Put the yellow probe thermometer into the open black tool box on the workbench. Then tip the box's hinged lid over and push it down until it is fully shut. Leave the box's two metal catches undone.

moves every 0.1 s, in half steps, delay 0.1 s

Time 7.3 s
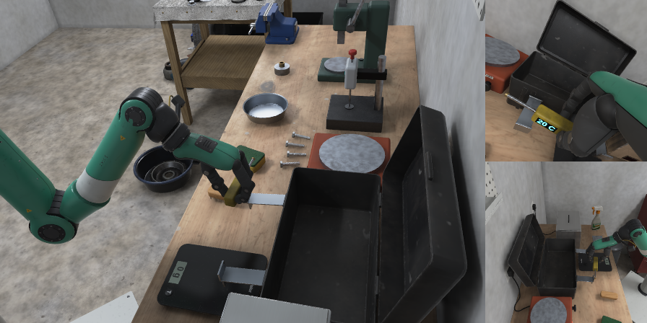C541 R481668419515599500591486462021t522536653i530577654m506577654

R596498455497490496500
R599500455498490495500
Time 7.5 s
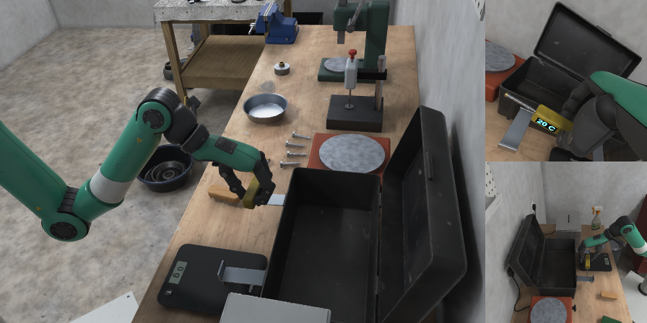C541 R491667414514599500593487465021t522536653i530577654m506577654

R599500455497492496500
R596502455497492496500
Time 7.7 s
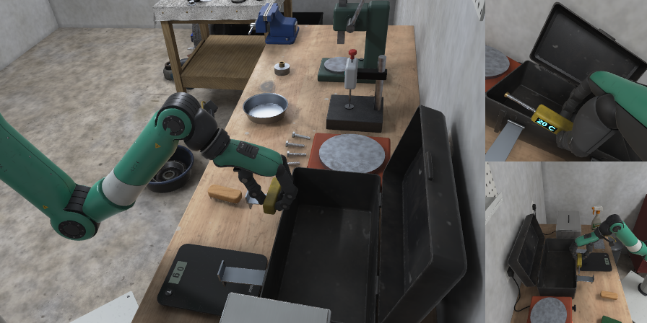C541 R502667409515599500594486469021t522536653i530577654m506577654

R592510462497494498500
R587518471496498500500
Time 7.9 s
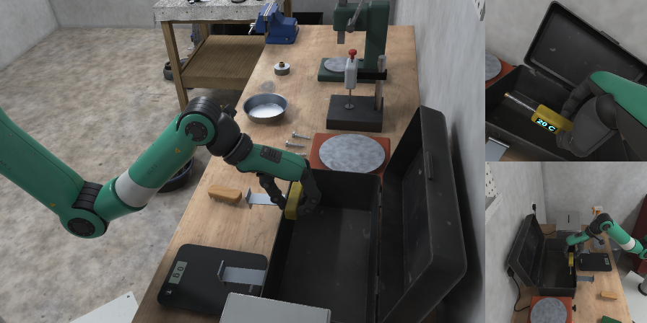C541 R513667404515599499595485472021t522536653i530577654m506577654

R571520480496500503500
R549518486
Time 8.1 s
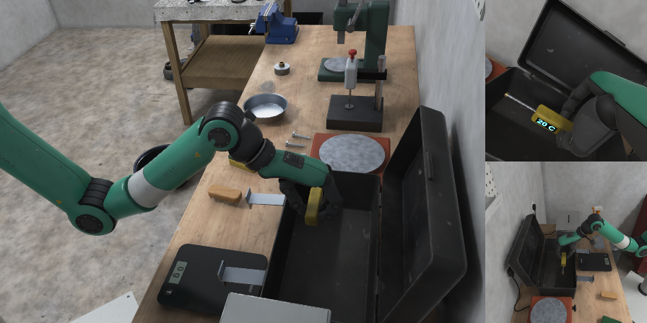C541 R522669401514599498595486473021t522536653i530577654m506577654

R526512494498500499500
R508506498
